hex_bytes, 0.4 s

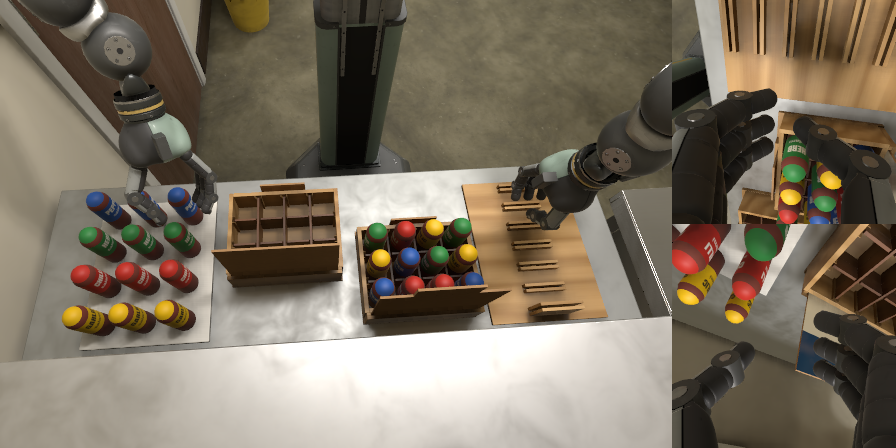R -238 553 263, 12 84 -53, 81 23 54, 48, tips 0 -34 145, 23 32 146, 0 32 146, -23 32 146. L 347 598 296, -1 99 15, 5 16 -99, 15, tips 0 17 145, 23 -15 146, 0 -15 146, -23 -15 146. Base. Camera 769, 1 92 39, 100 -1 0

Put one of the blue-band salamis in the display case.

B998357EE5A09FC7FC9DA800800800800800800800800800800800800800800800800800800E19800800800800800800800800800800800800800800800
